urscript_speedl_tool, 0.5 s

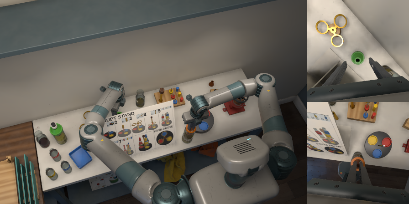R 274 1508 694, 0 100 0, 95 0 30, 11. L -137 1597 826, 0 100 0, 30 0 95, 87. Base. Camera 1678, 4 87 49, 100 -4 0

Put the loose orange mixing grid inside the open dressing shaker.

speedl(in_tool([0.000, 0.000, 0.001, 0.00, 0.00, 0.00]), a=5) # right
rq_move(255) # right
speedl(in_tool([0.000, 0.000, 0.000, 0.00, 0.00, 0.00]), a=5) # left
rq_move(81) # left
set_base([0.000, 0.000, 0.000])
